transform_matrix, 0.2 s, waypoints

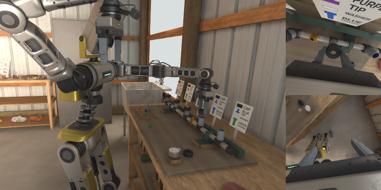R 256 -312 467, 0 0 -100, 0 -100 0, 110. L 610 172 172, 0 0 -100, 42 -91 0, 45. Base. Camera 482 -897 499, -19 95 -23, 98 21 2
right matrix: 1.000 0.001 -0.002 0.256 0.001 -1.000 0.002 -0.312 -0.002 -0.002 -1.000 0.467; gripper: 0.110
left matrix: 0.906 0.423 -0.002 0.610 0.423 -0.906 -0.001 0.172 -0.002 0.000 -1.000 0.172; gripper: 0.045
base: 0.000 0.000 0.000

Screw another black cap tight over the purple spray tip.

left matrix: 0.906 0.422 0.001 0.610 0.422 -0.906 0.001 0.172 0.001 0.000 -1.000 0.138; gripper: 0.037
